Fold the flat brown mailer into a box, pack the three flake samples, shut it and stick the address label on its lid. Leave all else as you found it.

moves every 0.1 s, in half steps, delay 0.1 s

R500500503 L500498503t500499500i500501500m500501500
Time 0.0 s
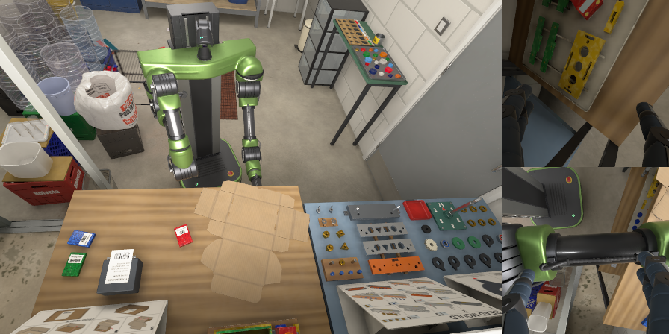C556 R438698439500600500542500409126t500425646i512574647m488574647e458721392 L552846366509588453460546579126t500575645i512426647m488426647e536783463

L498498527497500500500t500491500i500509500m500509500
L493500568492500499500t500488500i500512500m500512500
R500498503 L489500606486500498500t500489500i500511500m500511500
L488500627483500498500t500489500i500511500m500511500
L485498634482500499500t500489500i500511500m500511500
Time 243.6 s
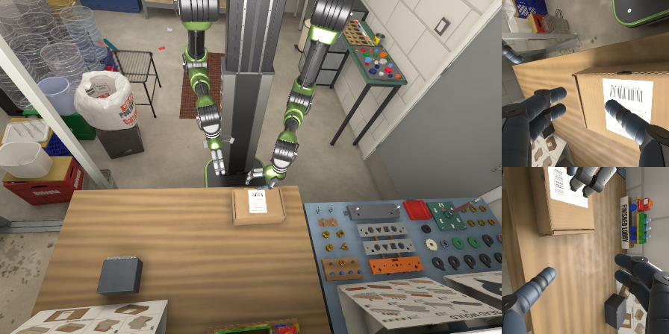C556 R496717389526566430508426433074t500453646i512545647m488545647e460670499 L538726382439579493579559482062t500541646i512461647m488461647e581681474

L636478528484482492500
L638482527484482492500
L640482527483482490500
L639484526484480489500
L639484526484480489500
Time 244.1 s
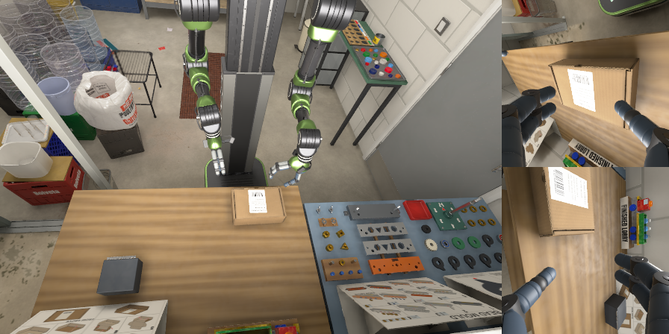C556 R496717389526566429508426433074t500453646i512545647m488545647e460670499 L567721387445580476584553486074t500546645i512455647m488455647e580680489

L638484527486480491500
L632484526486482491500
L594488519490486493500
L553494510
hold
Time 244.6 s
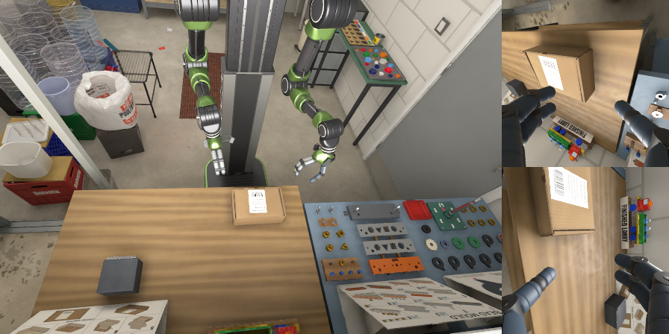C556 R496717389526566429508426433074t500453646i512545647m488545647e460670499 L592718391453580463588547492074t500546645i512454647m488455647e574679494

hold
hold
hold
hold
hold
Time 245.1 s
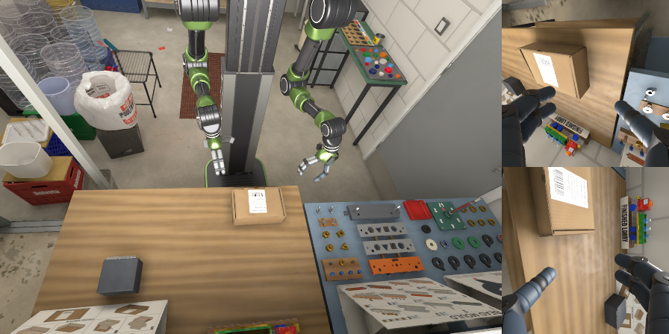C556 R496717389526566429508426433074t500453646i512545647m488545647e460670499 L593718391454580462588546492074t500546645i512454647m488455647e573679494

hold
hold
hold
hold
hold
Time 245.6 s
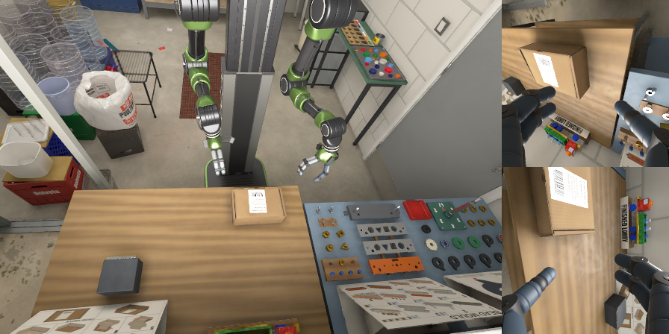C556 R496717389526566429508426433074t500453646i512545647m488545647e460670499 L593718391454580462588546492074t500546645i512454647m488455647e574679494

done
